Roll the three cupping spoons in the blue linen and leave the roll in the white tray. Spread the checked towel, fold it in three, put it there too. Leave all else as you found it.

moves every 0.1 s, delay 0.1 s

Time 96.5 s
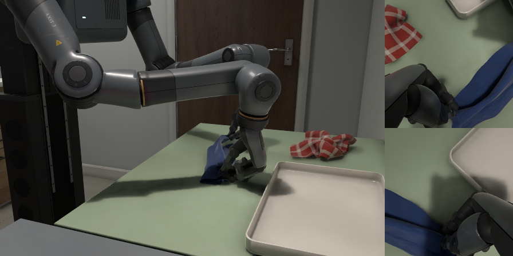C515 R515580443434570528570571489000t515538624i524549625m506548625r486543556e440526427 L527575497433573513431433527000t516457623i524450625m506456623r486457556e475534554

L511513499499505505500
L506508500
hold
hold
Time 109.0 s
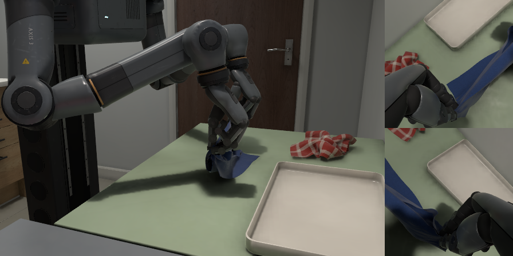C515 R508560428458590512588543479000t517539624i524552625m506548624r486543556e422535418 L525559487459591512422459547000t515461624i524450625m506451624r486457556e474538558

R505494458503504512500 L510494456502506513500e548489467
R505498457503504512500 L510497455501506512500e549483473
R505499456502504512500e520484476 L510499455501506511500e548478475
R505499456502504511500e517476464 L511500455501505511500e545475472
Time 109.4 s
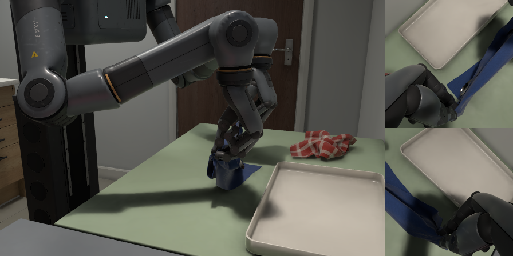C515 R509558410443580520577560476000t517539624i524552625m506548624r486543556e432530410 L529557467445581520436444553000t515461624i524450625m506451624r486457556e495531544

R506499456502503511500e515469459 L511501455501505512500e542470470
R508500457502503511500e518465462 L512501456501505511500e540464468
R517500463502503509500e526464472 L520501462501504509500e536459467
R526501471502502507500e535466484 L529502470501502508500e530457466
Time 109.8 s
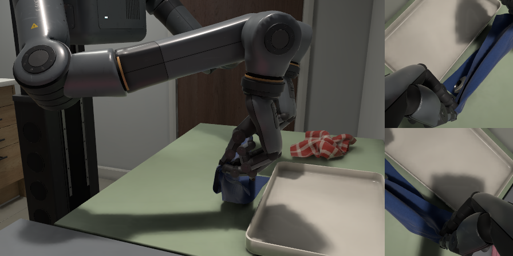C515 R513557391432569526565572476000t517539624i524552625m506548624r486543556e441515394 L534557449434570528451432555000t514460624i524450625m506451624r486457556e513515529

R533501479502501505500e542471497 L536502478500500506500e523455465
R535501485501501503500 L538503484500500504500e515455463
R529501490500500502500 L532502489500499502500e507460462
R520501493500500502500 L524501492e497467463
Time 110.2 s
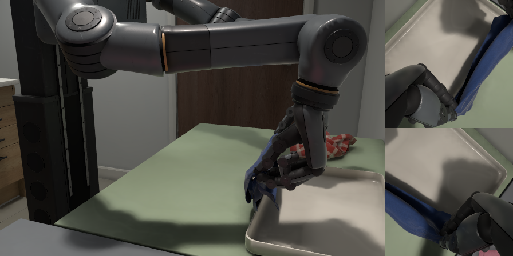C515 R526558384429564528560577477000t517539624i524552625m506548624r486543556e456506394 L547557441429564529457428554000t514460624i524450625m506451624r486457556e519500516

R509500496 L512500496e496482476
L503500500500500499500e499495492
L501501502
hold
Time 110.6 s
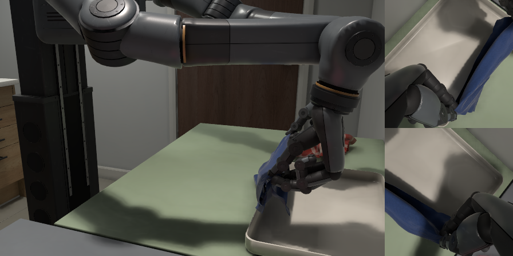C515 R529558383428563528559578477000t517539624i524552625m506548624r486543556e464501398 L551557440429564529457428554000t514460624i524450625m506451624r486457556e518491506

hold
hold
hold
hold
R503507499499500496500 L503507499498500497500
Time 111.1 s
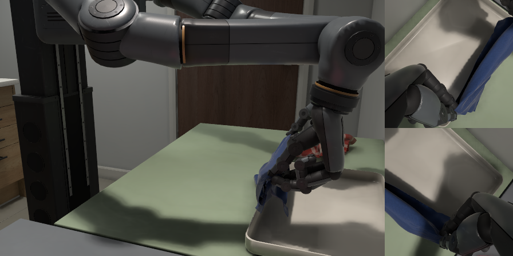C515 R529558383428563528559578477000t517539624i524552625m506548624r486543556e464502398 L552558440429564529457428554000t514460624i524450625m506451624r486457556e518491506

R508515497497500492500 L508515497497500493500
R512516496495500488500 L512516496496500488500
R515513495494500485500 L515514494494500484500
R515509494494500483500 L515510494493499483500
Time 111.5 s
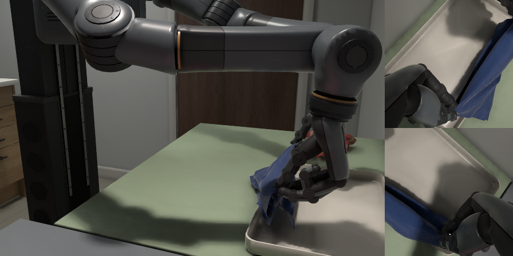C515 R533563381435572525567570474000t517539624i524552625m506548624r486543556e461504397 L555563438436572526450435557000t514460624i524450625m506451624r486457556e518494508

R514506495494500483500 L514506495493499483500
R509507496493500483500 L510507497494500483500
R503511498493500482500 L503511499494500483500
R494515502494500483500 L494514502493500483500
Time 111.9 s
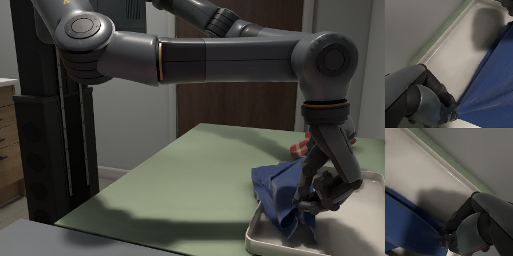C515 R540568379458589516583545467000t517539624i524552625m506548624r486543556e449512395 L562568436460590517434459563000t514461624i524450625m506451624r486457556e519504522

R486516505494500484500 L486516506494500484500
R482515507495500486500 L482516508495500486500e493520532
R481514508496500488500 L481514507495500488500
R483512506497500490500 L483512506496500491500
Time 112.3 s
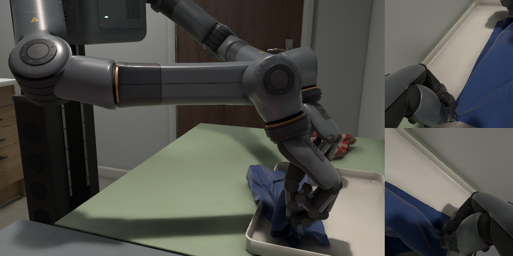C515 R535575381480598507591522464000t517539624i524552625m506547623r486543556e431519395 L557575438482598508427481565000t514461624i524450625m506451624r486457556e516513536

R486510505497500492500 L487510505497500493500
R492506503 L493506503498500496500
R498502501500500499500
hold
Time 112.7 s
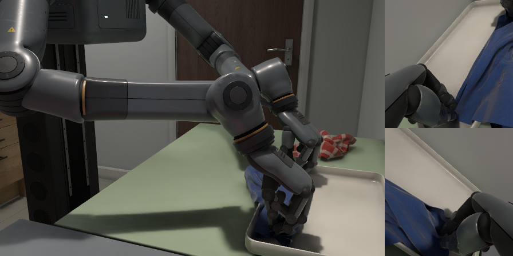C515 R530578382489599504592512464000t517539624i524552625m506547623r486543556e423522396 L552578439490599504426490566000t514461624i524450625m506451624r486457556e514517540

hold
L500500500
hold
hold
